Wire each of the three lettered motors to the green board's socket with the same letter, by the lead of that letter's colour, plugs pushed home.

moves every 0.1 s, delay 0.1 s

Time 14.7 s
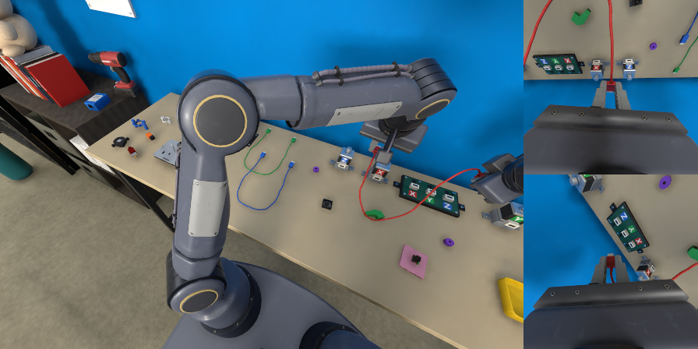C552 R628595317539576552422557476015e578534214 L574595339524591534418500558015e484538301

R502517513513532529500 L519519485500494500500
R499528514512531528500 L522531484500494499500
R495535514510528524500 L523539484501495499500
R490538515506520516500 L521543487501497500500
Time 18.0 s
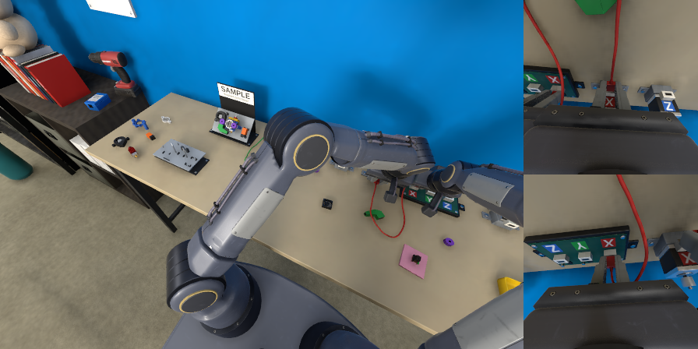C552 R626636341527582551412499548015e582541255 L595636346519591537411500546015e512556307

R499498500
hold
hold
R499498499500500499515 L499499499500500500515
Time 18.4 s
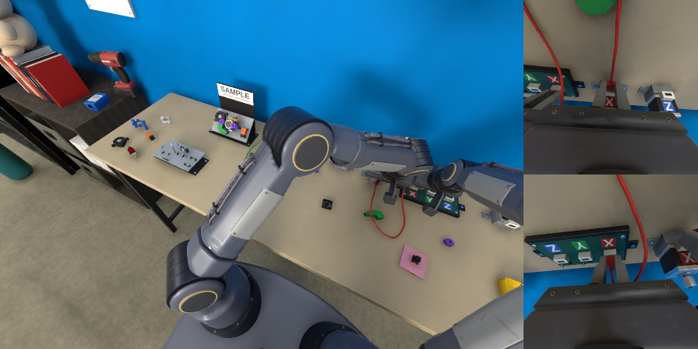C552 R626636341526583550412499547015e582541254 L594636345520590538411500546015e511555306

hold
hold
hold
hold
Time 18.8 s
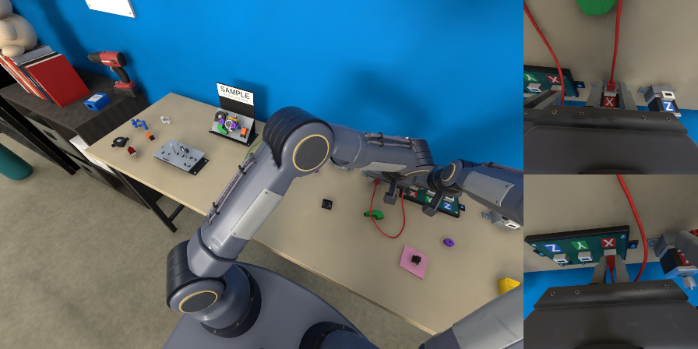C552 R626636341526583550412500547015e581541254 L594636345520591538411500546030e511555306

hold
hold
hold
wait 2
R498497497 L498496500
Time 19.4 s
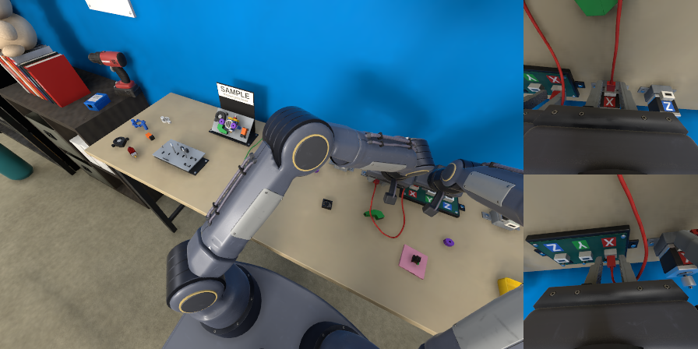C552 R626635341527583550412500547030e582541254 L594636345520591538411500546030e511555306

R496491493 L497490498
R494479486 L493477497
R493465479500498499500 L488464496e482486499
R489459481499493496500 L478457501e474482501
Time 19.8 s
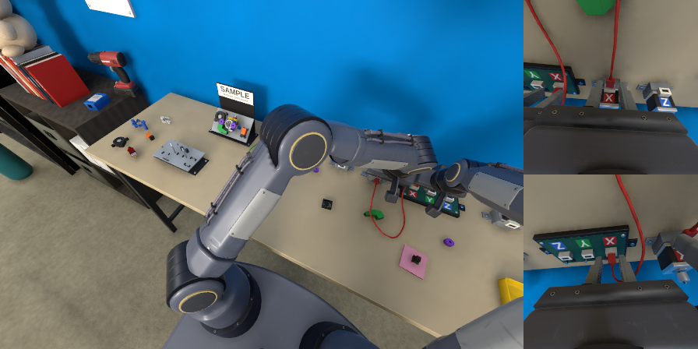C552 R625631338527583550412500547030e580539250 L593632344520591538411500546030e509553305

R485458490497485490500 L467457509e466480502
R477467501495476483500 L456467517
R469479508493469478500 L446480522
R462490512492465474500 L442491524500499500500
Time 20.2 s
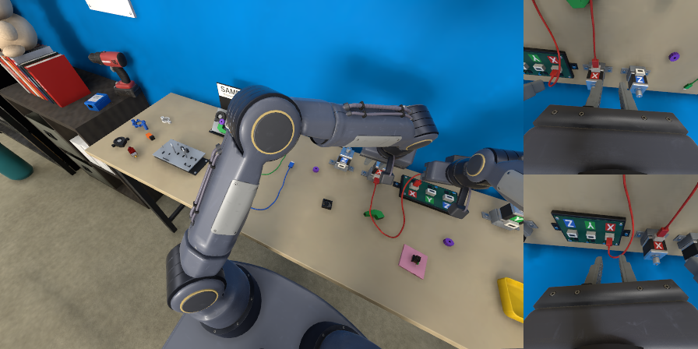C552 R619615334527581552405514528030e577534237 L581615348520590538411501546030e495545306

R459496513492463472500 L441496524
R457498514491464471500 L443499522
R455499514491465471500 L445499521500499501500
R453499515491465470500 L447499520
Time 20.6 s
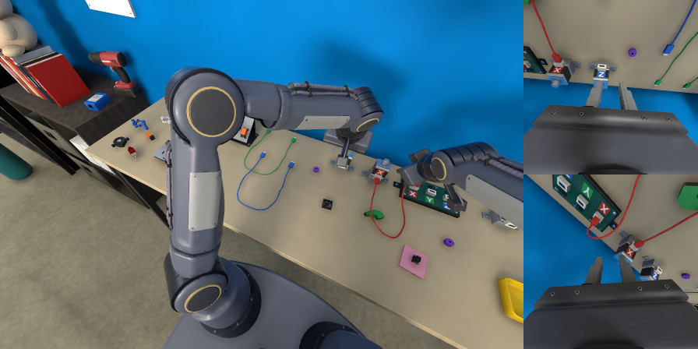C552 R603613339530576557418551475030e573533236 L557613358520590538411501545030e475539306

R452498516491465470500 L448499520500499500500
R451498516490466470500e479499515 L450500519500499500500
R449498518490467468500e475500518 L451500518
R447498519490468467500 L454500516500499500500
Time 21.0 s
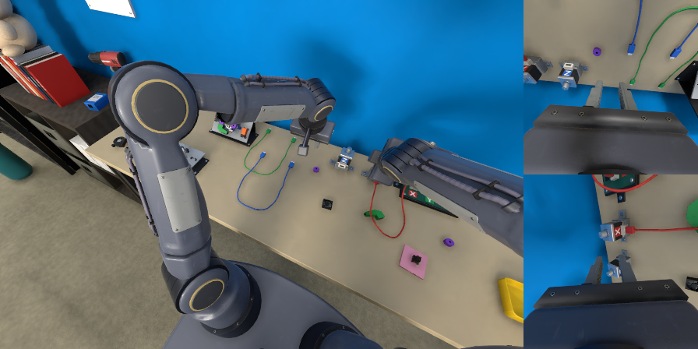C552 R583612346531571563470570435030e566532241 L535613367519590538410501544030e461536304

R446499519490468467500 L456499515
R444499519489468467500 L457499515500499501500
R444498520490470467500 L460499514
R442501522489471466500 L461502513500499500500
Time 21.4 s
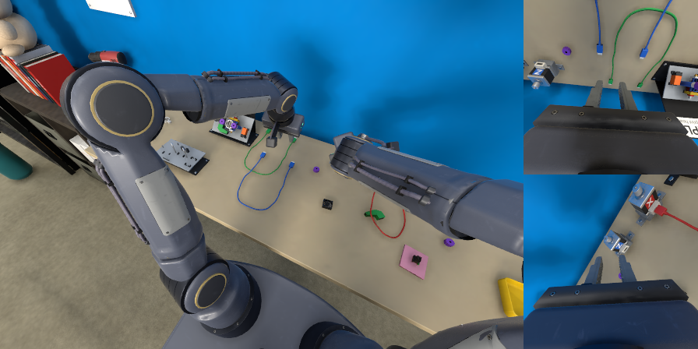C552 R560612355534565568537557427030e556533249 L516613374519590538410501543030e451536300

R440505522489471465500 L462506513500499500500
R446515520490475469500 L470516510
R455529517493480476500 L479529506
R468540512495487484500 L489539502
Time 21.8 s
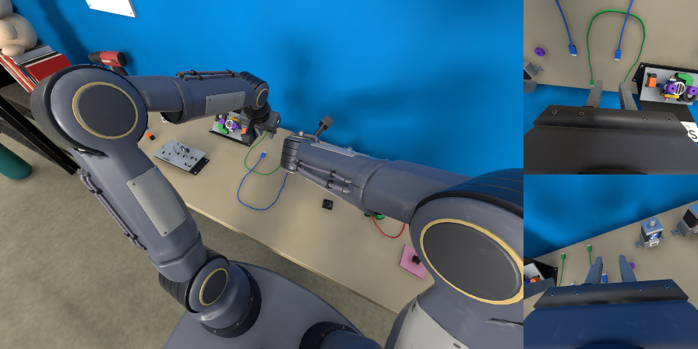C552 R535615364536559572583515446030e542539261 L501617380519591538409501542030e447536298

R482546506498494492500 L498544498
R493541502500498498500 L502540497
R498530500 L503529497
R499518499 L501516498
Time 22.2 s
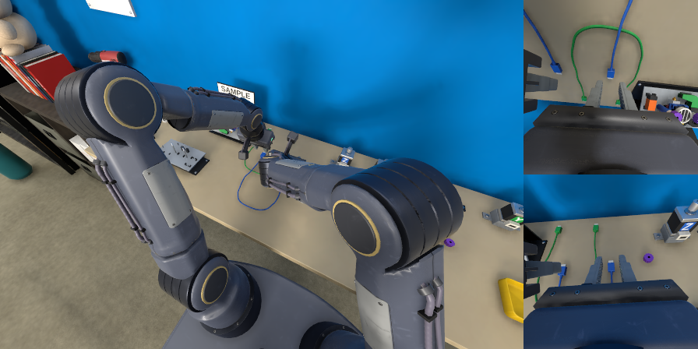C552 R526633368536557574590499456030e530548271 L498634380518591538409500542030e450538304

L501506498
L500500498500499500500
R501499498 L501499498
hold
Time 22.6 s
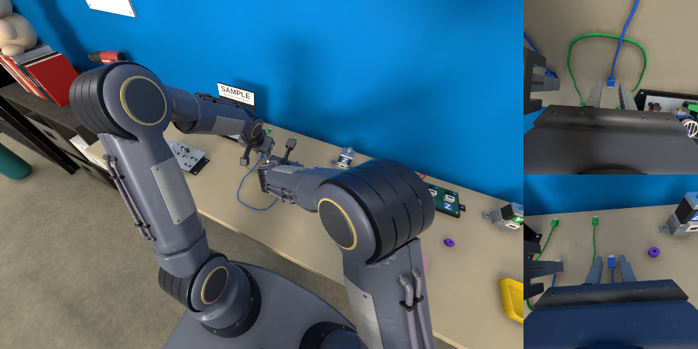C552 R525638368536557574590500456030e528550273 L498639380518591538409500542030e451539306

hold
L500499499
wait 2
R501499499
R502499499
hold
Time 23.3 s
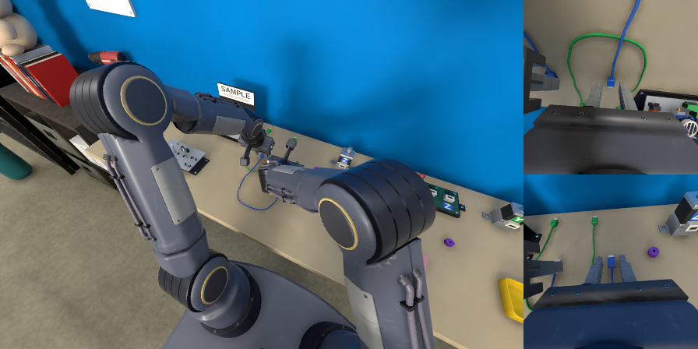C552 R526638368536557574590500456030e528550273 L498639380518591538409500542030e451539306

hold
R500499498
hold
R500502500 L501502501501501500500
R501505502 L502505503501502500500
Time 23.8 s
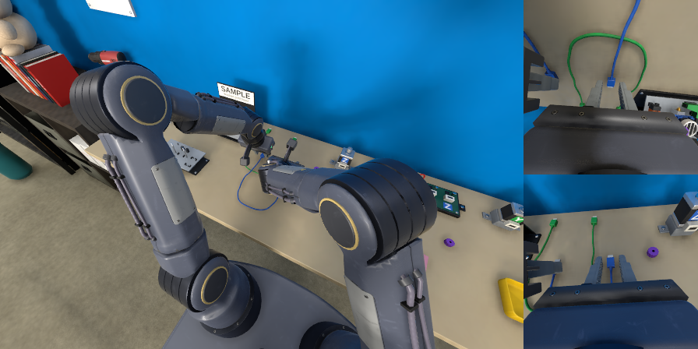C552 R526638368536557574590500456030e528550273 L498639380518591538409500542030e451539306

R502508504500501500500 L502508504
R502510503e493508506 L502509504500502500500
R501508501 L501508503
R500504499 L501504500
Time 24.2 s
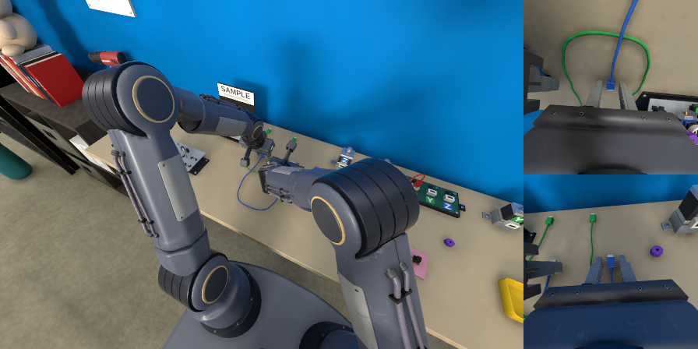C552 R526642370536557573590500456030e526552275 L499643382519591538410500544030e452540309

R500501499 L501500499
hold
hold
R501500499500500500470 L501500498500500500470
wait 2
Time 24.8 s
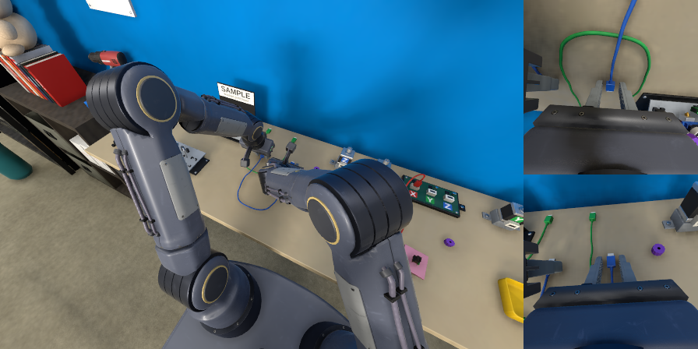C552 R526642370536557573590500456030e525553275 L499643383519590538410500544030e453541310

hold
hold
hold
hold
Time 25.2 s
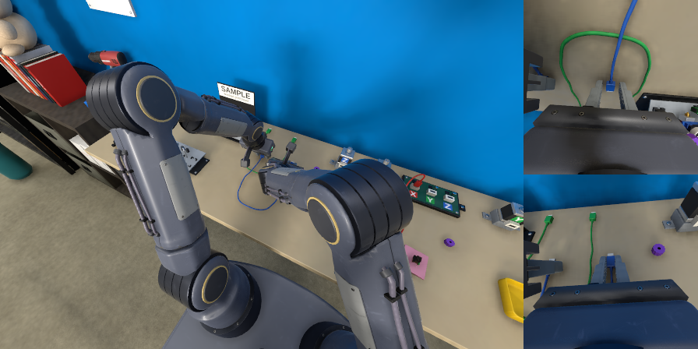C552 R526642370536557574590500456015e525553275 L499643382519590538410500544030e453541310

L501500499
hold
hold
R501494499 L501494499
R501485499 L501485499
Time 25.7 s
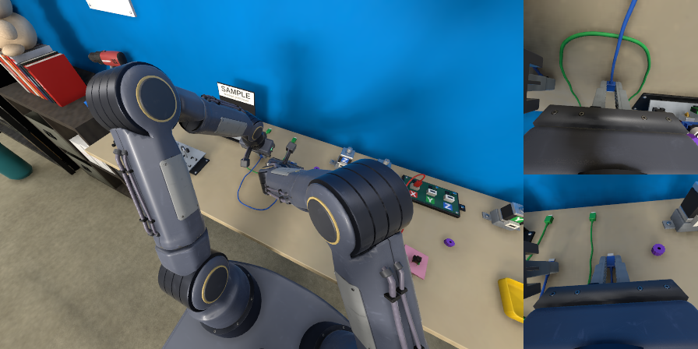C552 R526642370536557574590500456015e525553275 L499643382519591538410500545015e453541310

R500470499500501501500 L500470499
R500458498501501502500 L500458499
R500449498502504505500 L500449499
R500446499503507509500 L501445499
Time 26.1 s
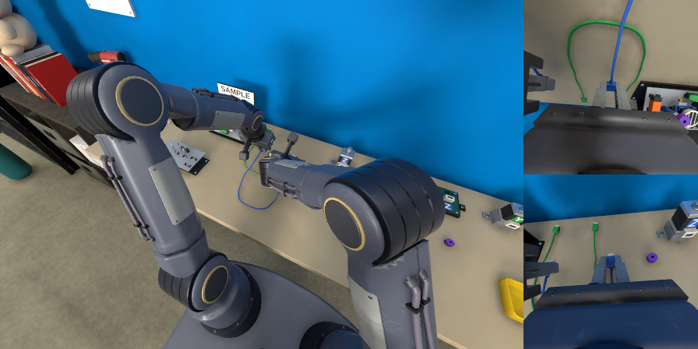C552 R526631370536558573589501455015e530548271 L499632382519590538410500544015e450538305

R500444499504511514500 L501443499
R501445499506513517500 L501445499
R500445498507514518500 L500445499
R500447498506515518500 L500447499
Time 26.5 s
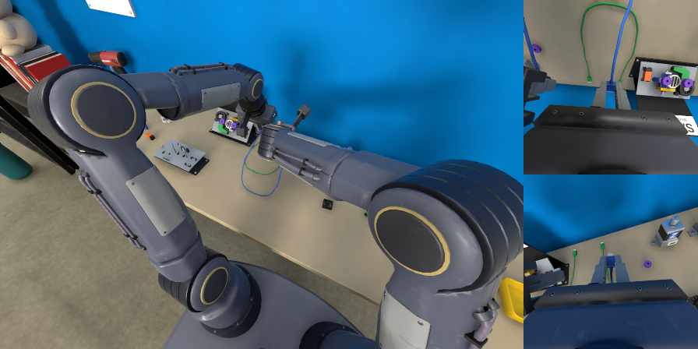C552 R526608370536560572580520443015e539541264 L499609382519590538410500545015e446536297

R500453499506516519500 L501453499501500500500
R502463498506516519500 L501463499
R508479496506515518500 L503478497
R516489494506515517500 L507488496
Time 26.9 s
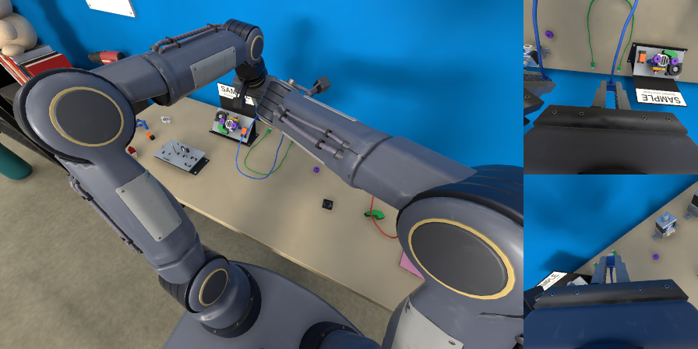C552 R526589370535563569556545430015e542539261 L499590382519590538410500545015e445535294

R530496489506516517500 L513495493
R541499485506516518500 L518498491501501500500
R549500482506517518500 L522500488
R552500481506517518500 L522500488
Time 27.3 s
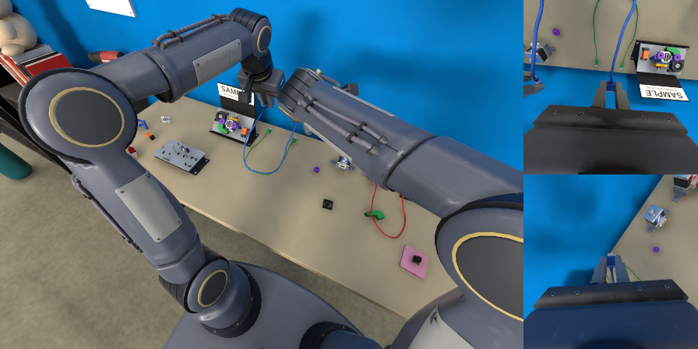C552 R537586366534566567526562426015e549536255 L504587380519590539411500545015e446535294

R552500481505517517500 L522499488
R553500481505517517500 L522499488
R548500483505515515500 L520499489
R543500484505514514500 L518500490500500499500
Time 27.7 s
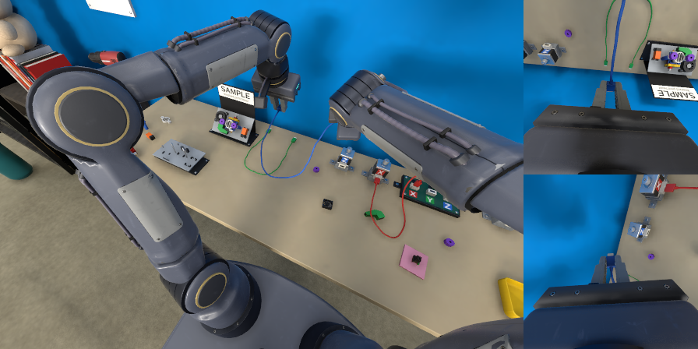C552 R559587358533569564490570429015e560533246 L513587376519590539411499545015e448535296

R531499488503511510500 L513500493
R518499493501506505500 L508499495
R508499497501503502500
hold
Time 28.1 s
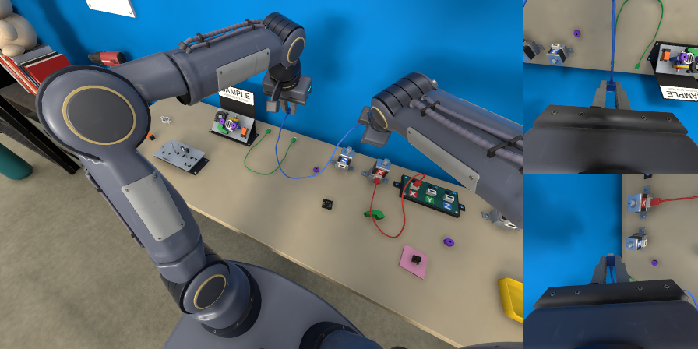C552 R573587354532571563469570436015e566532240 L519587373520590539411500545015e449535297

hold
hold
hold
hold
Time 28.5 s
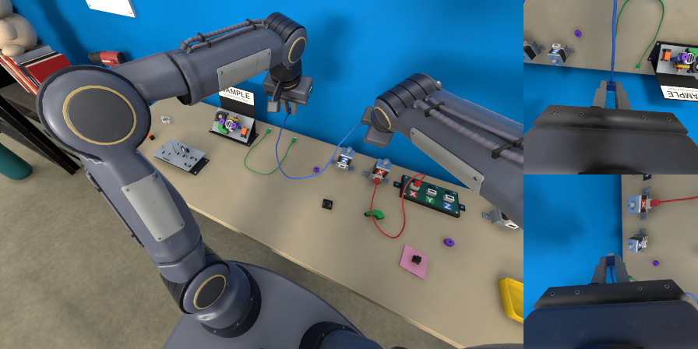C552 R574587354532571563467570437015e566532240 L519587373520590539411500545015e449535297

hold
R499500499
hold
hold
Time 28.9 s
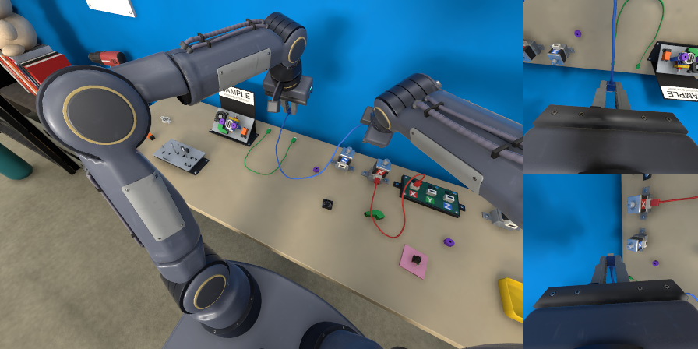C552 R573587354532571563468570437015e566532240 L519587373520590539411500545015e449535297

hold
hold
hold
B500496500
B500484500
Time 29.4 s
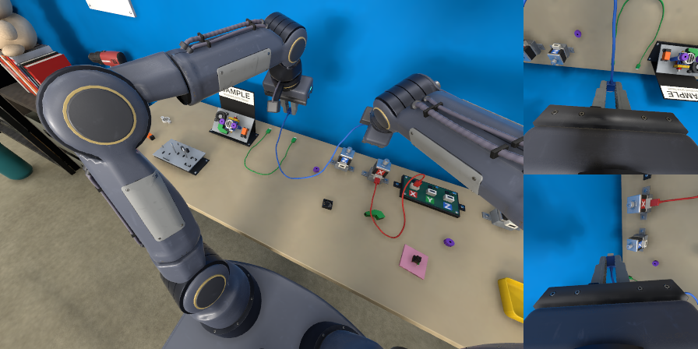C552 R573587354532571563468570437015e566532240 L519587373520590539411500545015e449535297

B500468500
B500455500
B500449500
R501499498 B499452500
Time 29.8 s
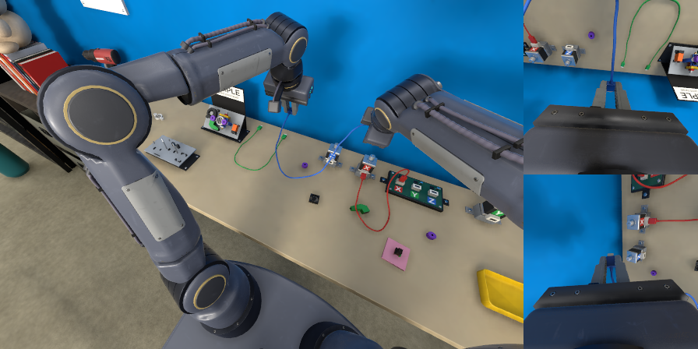C552 R574587353532571563467570437015e564532241 L519587373520590539411500545015e447535298

L497500501500500500500 B499460500
B500476500
hold
L496500501
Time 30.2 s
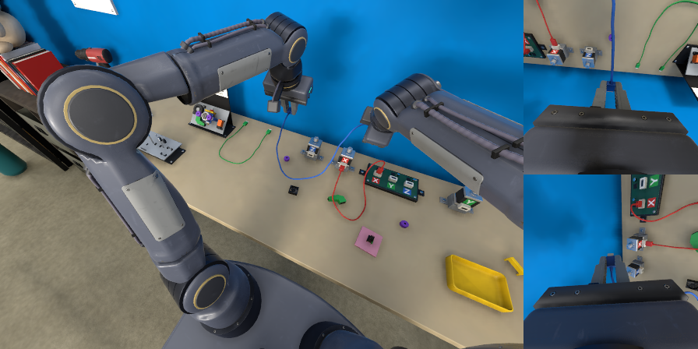C552 R573587354532571563467571437015e564532241 L519587373520590539411499545015e448535298

hold
hold
hold
hold
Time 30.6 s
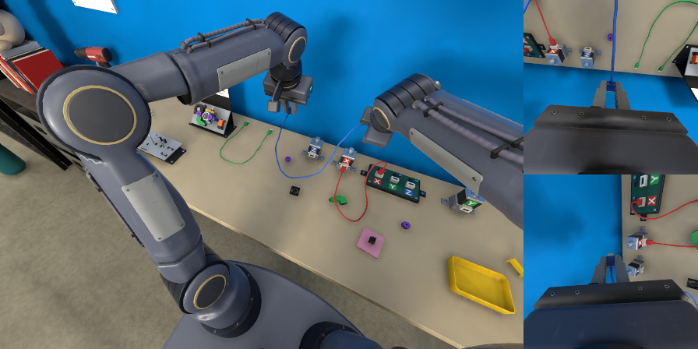C552 R573587354532571563468570437015e566532240 L519587373520590539411500545015e450535297

hold
hold
hold
R505499497501504504500 L503499497
